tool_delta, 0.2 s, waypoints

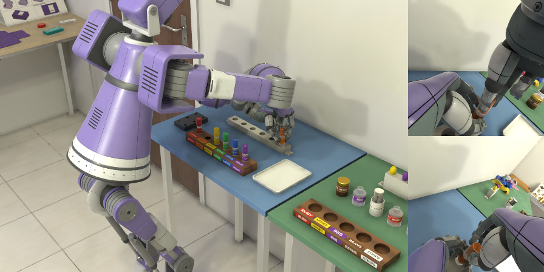R 254 959 1654, 1 100 -1, 81 -1 -59, 12, tips 15 34 124, 24 60 125, 6 61 126, -10 43 56. L 255 998 1658, 24 53 -81, -96 0 -28, 15, tips 15 -29 124, 24 -59 125, 6 -59 125, -11 -43 55. Base. Camera 1868, -2 51 86, 100 3 0

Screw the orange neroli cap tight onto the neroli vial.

R501500500500500499489t500505499i499498500m501497499r500500500 L500500499500500500485t501489498i499504499m500507497r500501500 B500500500
